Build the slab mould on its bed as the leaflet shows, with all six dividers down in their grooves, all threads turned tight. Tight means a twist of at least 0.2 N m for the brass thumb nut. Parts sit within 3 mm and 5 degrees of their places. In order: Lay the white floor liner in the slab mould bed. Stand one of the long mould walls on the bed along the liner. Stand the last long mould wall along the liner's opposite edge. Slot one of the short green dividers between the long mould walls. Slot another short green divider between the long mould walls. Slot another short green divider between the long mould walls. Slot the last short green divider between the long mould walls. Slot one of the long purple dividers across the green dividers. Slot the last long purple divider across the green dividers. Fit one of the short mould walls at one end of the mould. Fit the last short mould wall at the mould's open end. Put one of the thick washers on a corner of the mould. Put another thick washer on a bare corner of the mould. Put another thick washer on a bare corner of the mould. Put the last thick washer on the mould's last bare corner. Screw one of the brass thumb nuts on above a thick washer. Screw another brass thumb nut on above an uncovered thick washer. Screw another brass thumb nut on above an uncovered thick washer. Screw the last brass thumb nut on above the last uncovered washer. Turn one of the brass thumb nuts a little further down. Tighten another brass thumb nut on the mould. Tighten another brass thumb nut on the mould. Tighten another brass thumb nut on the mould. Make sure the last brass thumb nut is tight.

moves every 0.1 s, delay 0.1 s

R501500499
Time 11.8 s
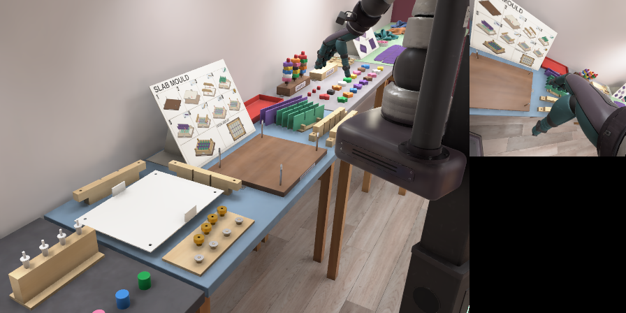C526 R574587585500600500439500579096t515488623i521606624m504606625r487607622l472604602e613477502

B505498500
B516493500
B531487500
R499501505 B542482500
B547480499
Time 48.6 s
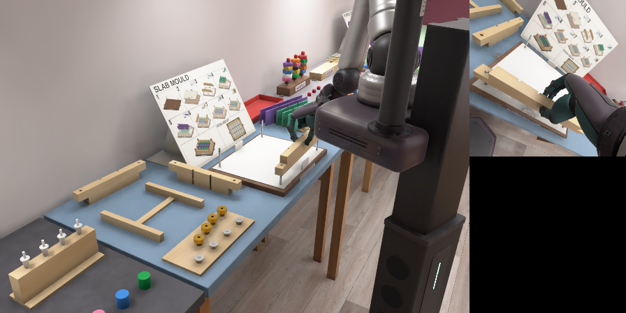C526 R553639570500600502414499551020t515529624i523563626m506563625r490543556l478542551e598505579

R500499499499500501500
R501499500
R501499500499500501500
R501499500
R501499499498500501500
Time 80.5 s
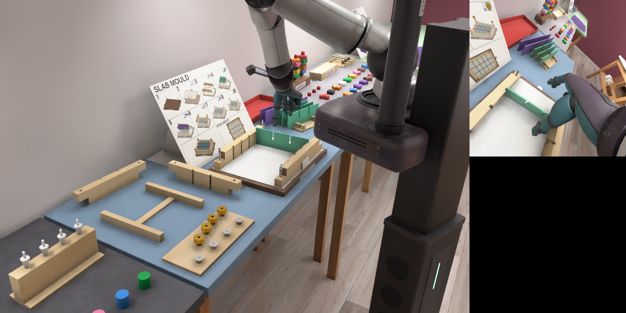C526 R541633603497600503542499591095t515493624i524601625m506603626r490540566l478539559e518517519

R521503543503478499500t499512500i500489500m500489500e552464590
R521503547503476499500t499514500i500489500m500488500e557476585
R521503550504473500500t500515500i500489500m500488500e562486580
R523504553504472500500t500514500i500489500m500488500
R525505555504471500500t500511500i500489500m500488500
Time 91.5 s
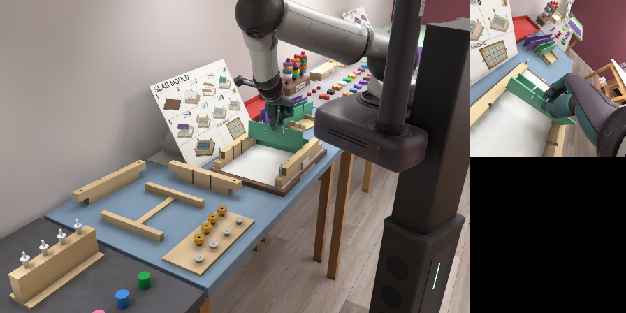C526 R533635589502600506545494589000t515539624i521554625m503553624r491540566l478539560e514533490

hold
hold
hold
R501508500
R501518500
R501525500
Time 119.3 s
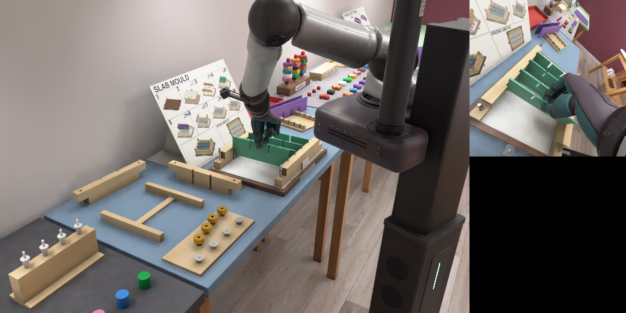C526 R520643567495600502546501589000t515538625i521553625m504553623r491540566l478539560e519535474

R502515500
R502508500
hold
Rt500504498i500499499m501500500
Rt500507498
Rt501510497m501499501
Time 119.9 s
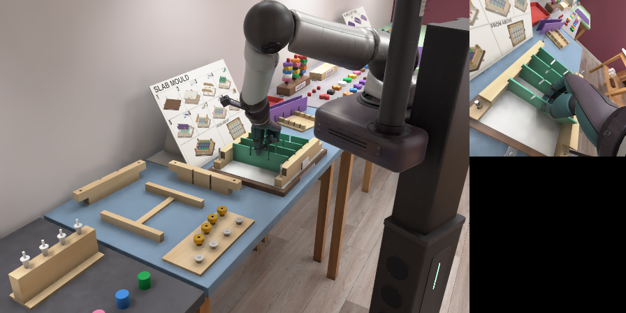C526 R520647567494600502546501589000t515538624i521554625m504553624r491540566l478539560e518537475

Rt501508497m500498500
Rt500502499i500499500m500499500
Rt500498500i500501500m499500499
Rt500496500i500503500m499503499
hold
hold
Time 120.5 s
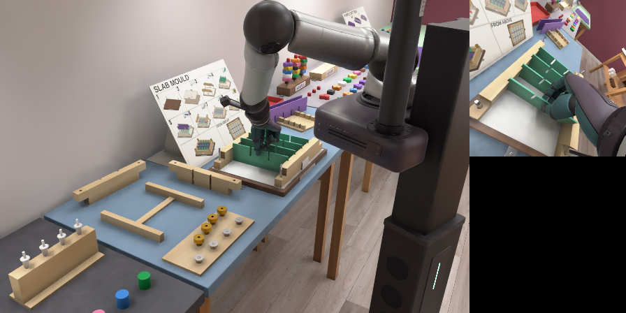C526 R520647567494600502546501589006t515536624i521557625m503556624r491540566l478539560e518537475

R501497500t500498500i501501500m501501500
R501484500i502501500m502502501
R501469500i502502500
R501460500m502502501
R502461500
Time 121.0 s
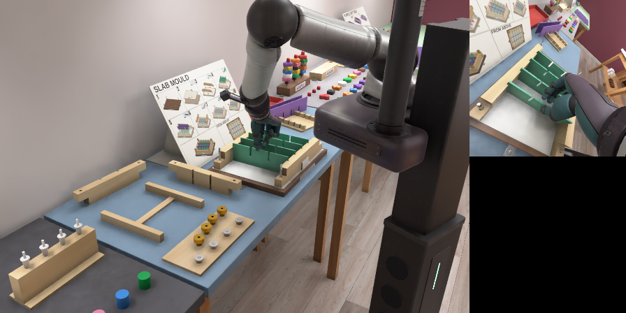C526 R520639567494600502546501589010t515534624i523559625m505558625r491540566l478539560e521532473

R502473500m501501501
hold
hold
hold
Rt500494501i501506501m500506500
Rt500482501i501518501m500518500
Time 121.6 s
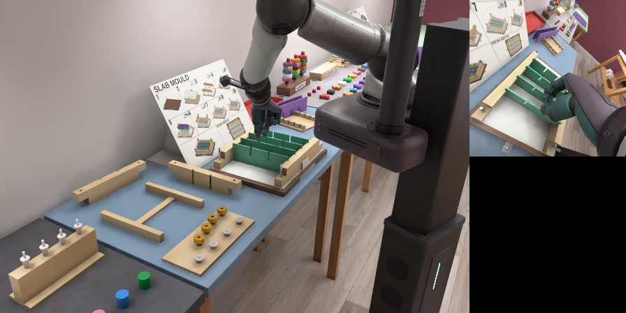C526 R520632567494600502546501589013t515533624i523561625m506560626r491540566l478539560e524527471

Rt500471500i500524501m500525500
Rt500464500i500535500m500536500
Rt501472499i500529499m500532500
Rt500481497i500518498
Ri500508498m500509499
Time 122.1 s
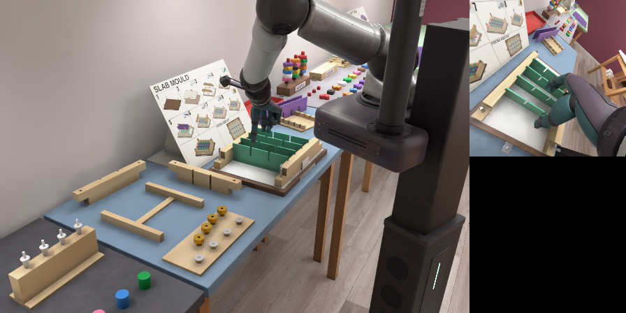C526 R520632567494600502546501589096t515492624i524602625m507604626r491540566l478539560e524527471

hold
hold
hold
R505500513501496500500t500510502i500495501m500494500
R509501528501491499500t500517502i500488501m500488500
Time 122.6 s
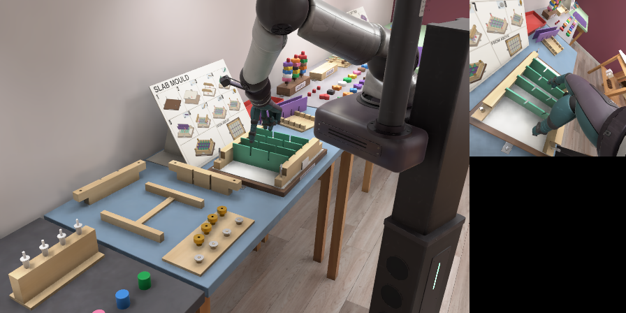C526 R520632568494600502545501589096t515489623i524604625m507605625r491540566l478539560e523527472

R515502544502486499500t500516501i500487501m500488500
R517503554502484499500t500511500i500489500m500488500
R520503559502482499500t500510500i500489500m500488500
R520503560503482499500t500515500i500489500m500488500
R520503560503481499500t500515500i500489500m500488500
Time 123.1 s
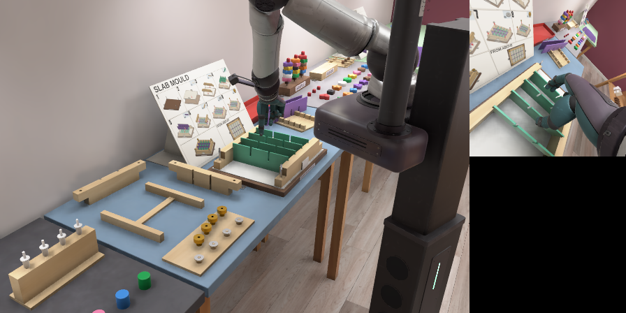C526 R527634591496600503523498597059t515512625i524585626m507585625r491540566l478539560e519516506

R520503559503481499500i500489500m500488500
R520502560503481499500t500509500i500488500m500488500
R519502560503481500500t500509500i500487500m500488500
R520502560503481500500t500510500i500487500m500487500
R520502560503481501500t500502500i500496500m500497500
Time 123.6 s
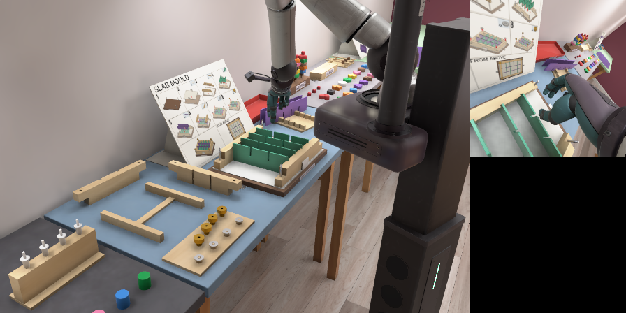C526 R534636615497600506496494600027t515527625i524568626m507569626r491540566l478539560e533509547

R520503560503481501500t501505499i499496499m500497499r499500499l500500499
R520503560503482501500t500503500i500496500m500495500r499500500l501500500
R520504560503482500500t500504500i500495500m500495500
R521504559503481500500t500501500i500499500m500498500l500500501
R521504559503481501500t500506499i499497499m500498499r500500499l500500499e576519548
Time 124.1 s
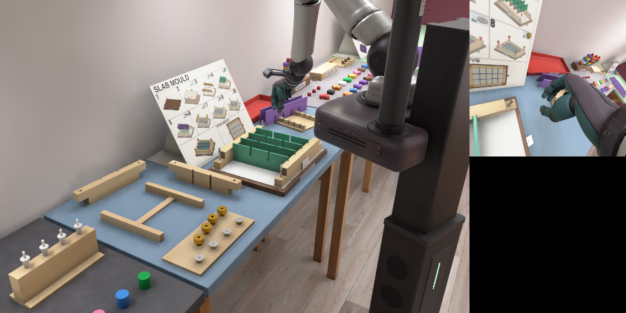C526 R541637642495599509468490594013t515533625i524560626m507561626r490540566l479539559e559511575

R521503557503482501500t500501500i500499500m500499500r501500500l500499500
R518502549503485501500
R514501538502488501500r500500501l500500501
R511501530502491501500e561526518
R510500529502492501500e544526514
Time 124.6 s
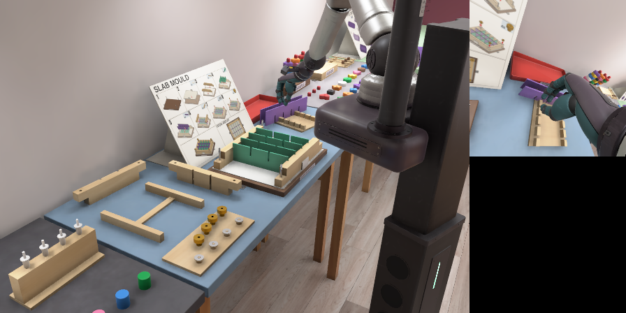C526 R548639664492599511447487583011t515534624i524559626m507560625r490540566l479539560e591522589

R512501536503490501500e513526512
R515504545503486501500e487533514
R515510544502486500500e480540515
R512514534501488500500
R508513520500493500500
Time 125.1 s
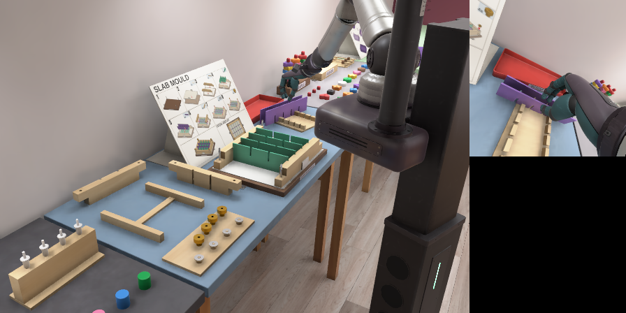C526 R553641683489599512433483572011t515534624i524559626m507560625r490540566l478539560e591536595

hold
R501501502501499501500
hold
hold
R500501499500500500500
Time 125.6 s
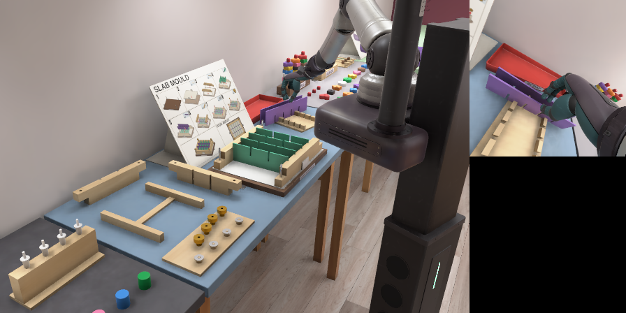C526 R555644686487598512430482569011t515534624i524559626m507560625r490540566l478539560e591541597

R499506498
R499512498500500499500
R499516498
R499515498
R500510498
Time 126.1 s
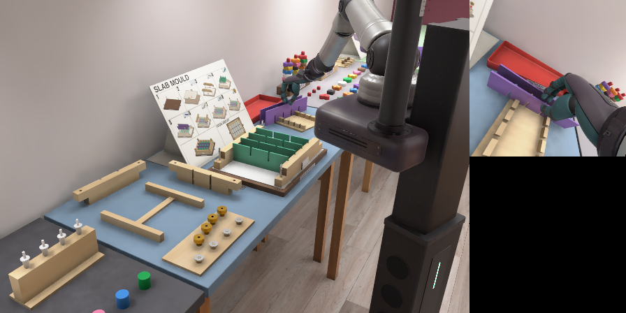C526 R554649686488599512430483569011t515534624i524559626m507560625r490540566l478539560e590544597

hold
hold
R500499499
hold
Rt500506500i498497500m499496500
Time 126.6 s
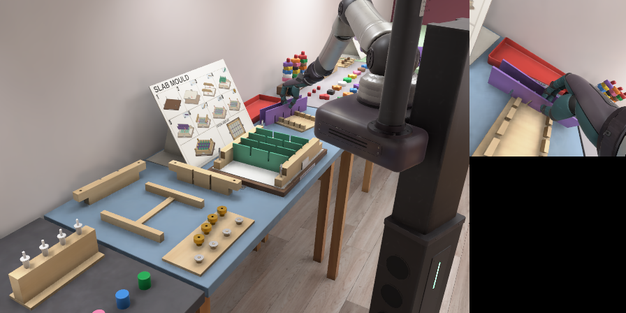C526 R554650686488599512430483569011t515534624i524559626m507560625r490540566l478539560e590545598

hold
Rt501506499m499496499
Rt501504499i499495498m499495498
Rt501504499m499495498
Rt501506498i499495498m499495497
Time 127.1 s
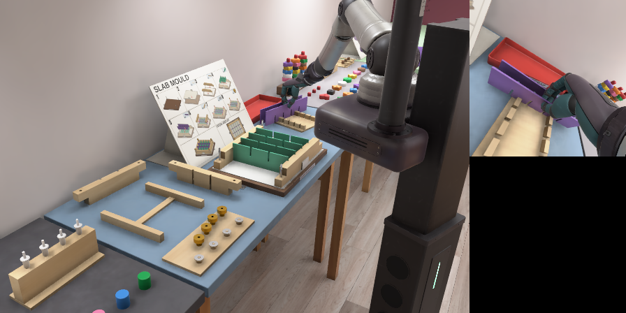C526 R554650686488599512430483569002t515539624i522555625m505555625r490540566l478539560e590545598

Rt501508498m499494497
Rt501510497i499497500
Rt501511497
hold
hold
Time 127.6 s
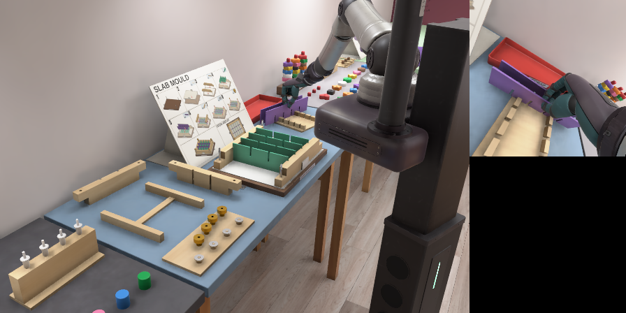C526 R554650686488599512430483569000t515540624i521555626m503554624r490540566l478539560e590545598

hold
hold
hold
R500499498
hold
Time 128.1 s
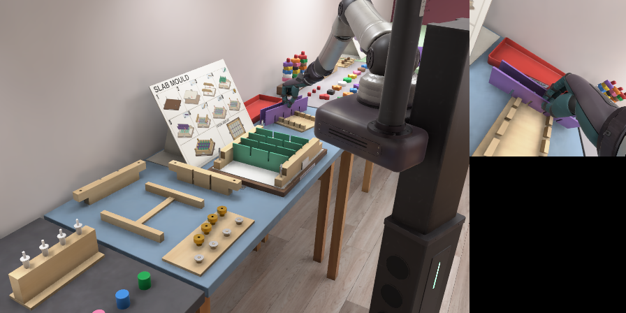C526 R554650686488599512430483569000t515540625i521555626m503555625r490540566l478539560e590545598

hold
hold
R499484498
R499468498
R500449499e497463491
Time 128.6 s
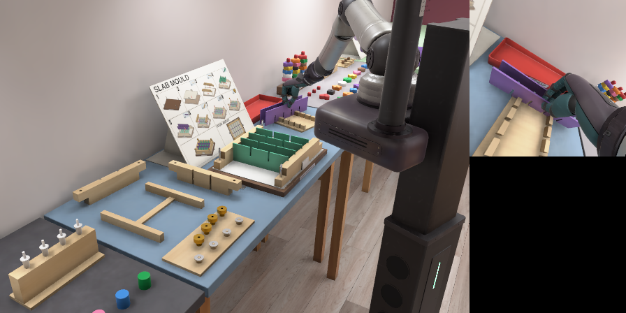C526 R554646686488599512430483569000t515540625i521555626m503555625r490540566l478539560e590542597

R500441496
R496442486500499500500
R491449472499497500500
R485467456499496499500
R482482445498495499500e505459478
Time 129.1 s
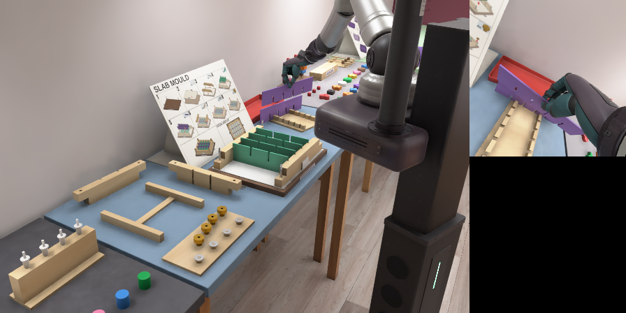C526 R553625680488599512429483568000t515540625i521556626m503553624r490540566l478539560e589520589

R480494439498495499500
R480497437498495499500
R479498437498495499500
R479498437497494499500
R479498437497494499500e511480484
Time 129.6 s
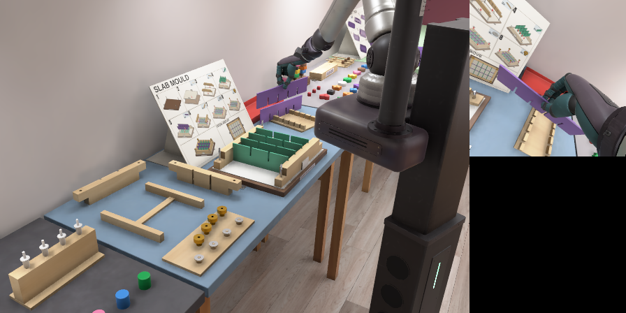C526 R543622651489599508423486562000t515540625i521556626m503553624r490540566l478539560e593507580

R479498437498494499500e513483485
R480498437498495499500
R480498437498495499500
R479498437498494499500
R479499436498494499500
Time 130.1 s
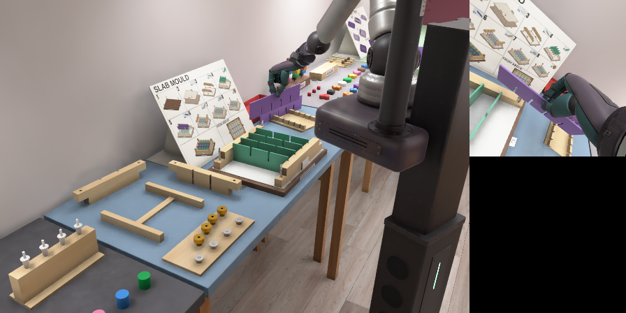C526 R535621626490599505419489557000t515540625i521556626m503553624r490540566l478539560e596499573

R479499436498494499500
R479499437498495499500
R480502438498495499500
R481507441498495499500
R486516455
